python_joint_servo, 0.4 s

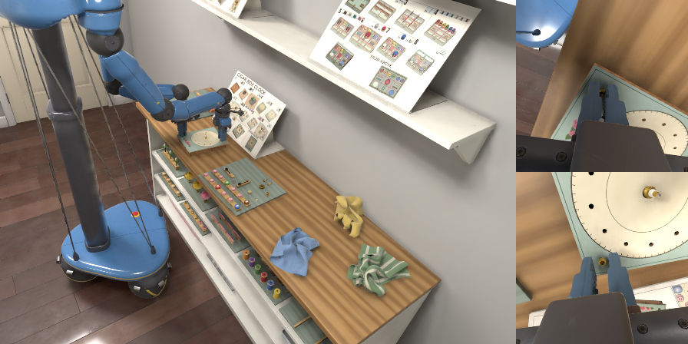R joints -24 24 68 0 -92 -166, 540 -15 857, 0 0 -100, -17 99 0, 17. L joints -28 -6 106 0 -99 150, 359 67 848, 0 0 -100, 85 53 0, 8. Torso joints 757. Base. Camera 119 -1501 1862, 31 73 -61, 94 -32 10
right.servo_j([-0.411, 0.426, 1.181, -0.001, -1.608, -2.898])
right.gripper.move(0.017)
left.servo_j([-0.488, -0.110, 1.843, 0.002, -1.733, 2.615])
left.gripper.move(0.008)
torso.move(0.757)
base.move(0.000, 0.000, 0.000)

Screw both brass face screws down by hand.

right.servo_j([-0.408, 0.428, 1.151, -0.001, -1.580, -2.900])
right.gripper.move(0.000)
left.servo_j([-0.490, -0.114, 1.841, 0.001, -1.726, 2.624])
left.gripper.move(0.000)
